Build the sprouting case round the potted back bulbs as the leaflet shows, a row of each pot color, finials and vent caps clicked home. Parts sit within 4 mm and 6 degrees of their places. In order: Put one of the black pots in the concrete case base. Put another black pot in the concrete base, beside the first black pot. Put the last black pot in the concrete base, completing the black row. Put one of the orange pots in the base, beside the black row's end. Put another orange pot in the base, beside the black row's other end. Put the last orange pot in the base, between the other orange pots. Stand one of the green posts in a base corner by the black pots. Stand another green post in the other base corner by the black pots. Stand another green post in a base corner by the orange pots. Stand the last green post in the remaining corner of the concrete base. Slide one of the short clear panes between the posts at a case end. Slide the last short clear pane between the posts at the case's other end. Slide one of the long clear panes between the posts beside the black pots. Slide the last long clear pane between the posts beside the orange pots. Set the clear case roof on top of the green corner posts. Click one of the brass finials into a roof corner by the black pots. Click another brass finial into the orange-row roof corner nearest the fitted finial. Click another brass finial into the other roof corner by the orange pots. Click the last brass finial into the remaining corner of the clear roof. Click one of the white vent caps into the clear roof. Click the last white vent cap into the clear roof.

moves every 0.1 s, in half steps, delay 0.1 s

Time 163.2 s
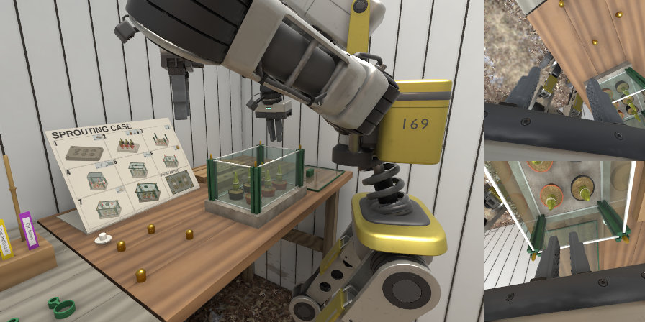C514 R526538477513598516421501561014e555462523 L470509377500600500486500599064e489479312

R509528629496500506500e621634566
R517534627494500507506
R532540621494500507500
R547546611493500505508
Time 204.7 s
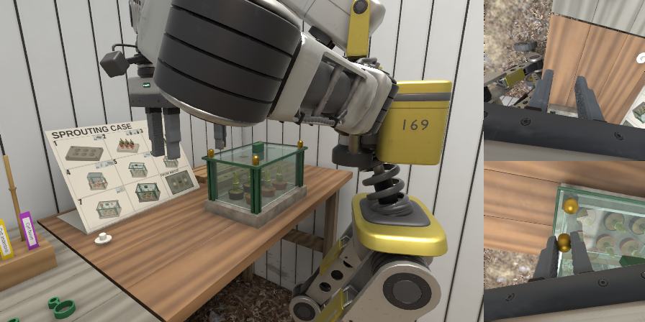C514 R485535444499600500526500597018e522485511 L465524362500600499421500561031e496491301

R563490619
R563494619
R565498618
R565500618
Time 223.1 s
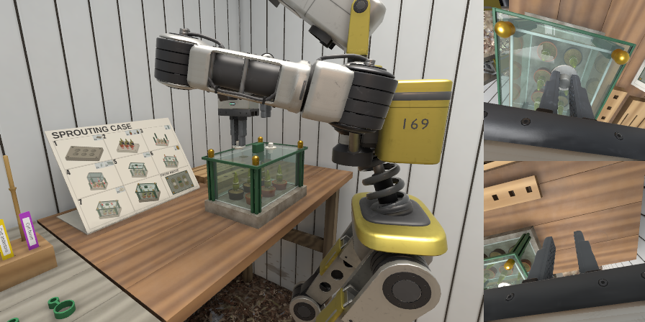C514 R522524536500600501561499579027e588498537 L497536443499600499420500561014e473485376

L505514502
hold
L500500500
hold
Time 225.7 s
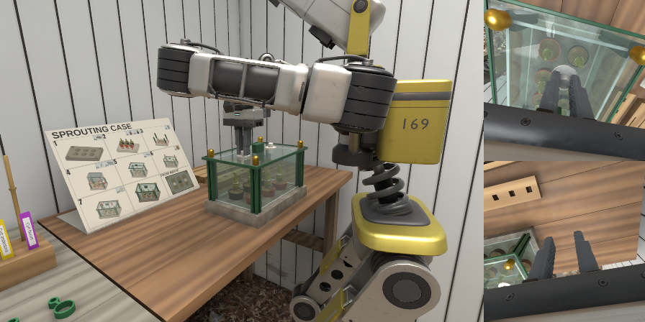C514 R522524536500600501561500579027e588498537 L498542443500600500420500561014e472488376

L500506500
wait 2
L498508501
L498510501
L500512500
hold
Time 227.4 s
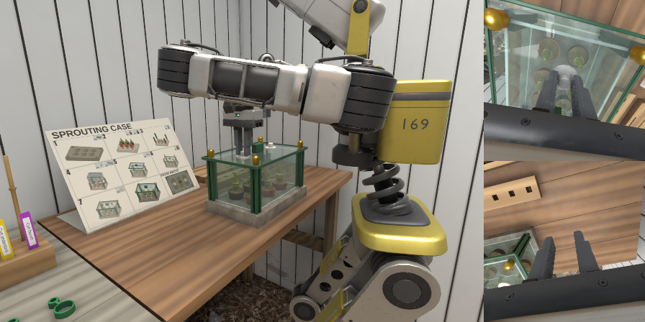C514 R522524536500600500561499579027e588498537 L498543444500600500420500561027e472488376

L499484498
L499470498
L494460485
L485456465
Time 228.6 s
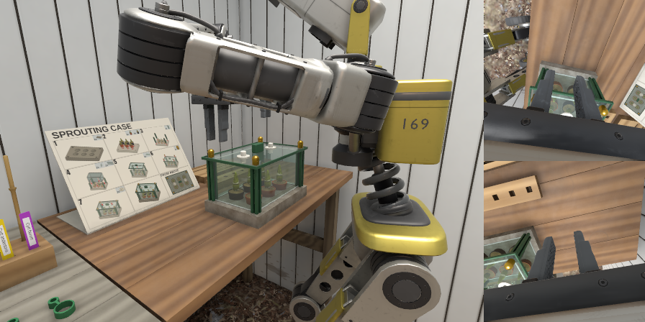C514 R522524536500600500561500579027e588498537 L480524401500600501420499561027e476486327

L455486389
L462496405
L473510436
L485518465
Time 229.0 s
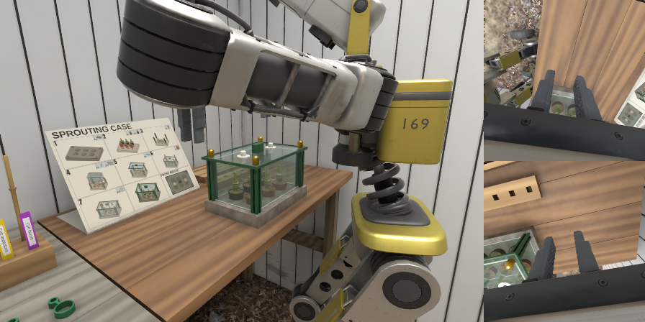C514 R522524536500600500561500579027e588498537 L472521381500600501420499561027e484489313

L493514488
hold
L500500500
hold
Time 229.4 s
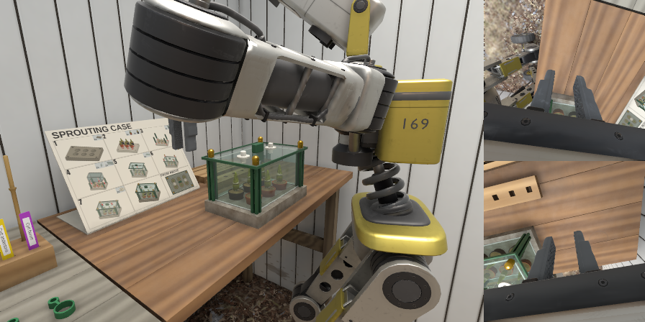C514 R522524536500600501561500579027e588498537 L470524376500600500421500561027e487491310

hold
hold
hold
hold
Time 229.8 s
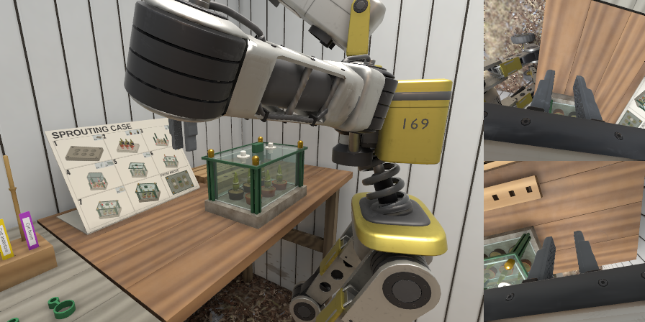C514 R522524536500600501561500579027e588498537 L470524376500600500420500561027e487491310

hold
hold
hold
hold
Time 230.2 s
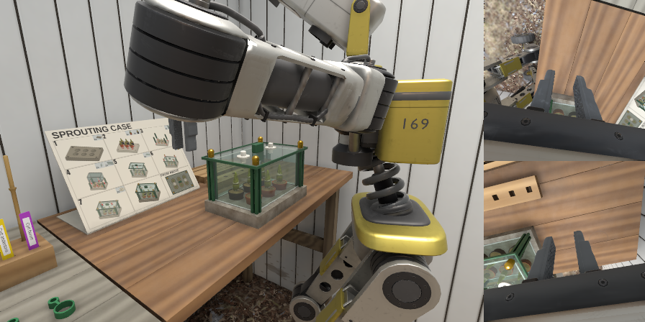C514 R522524536500600501561500579027e588498537 L470524376500600500420500561027e487491310

done
